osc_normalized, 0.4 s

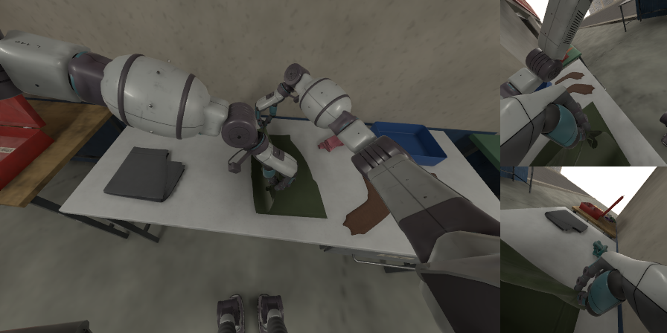R 820 -148 923, -1 0 -100, 15 99 0, 0, tips 25 55 150, 39 71 155, 7 66 153. L 421 -121 999, 0 0 -100, 21 98 0, 0, tips 15 -54 151, 30 -62 152, 9 -71 158. Base. Head -6 54. Camera 157 -7 1485, 58 -6 -81, -10 -100 0

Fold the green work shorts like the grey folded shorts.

[-0.019, -0.126, -0.113, 0.000, 0.000, 0.000, 1.00, 0.000, 0.000, 0.000, 0.000, 0.000, 0.000, 0.000, 0.000, 0.000, -0.034, -0.218, -0.199, 0.000, 0.000, 0.000, 1.00, 0.000, 0.000, 0.000, 0.000, 0.000, 0.000, 0.000, 0.000, 0.000, 0.000, 0.000, 0.000, 0.000, 0.000]
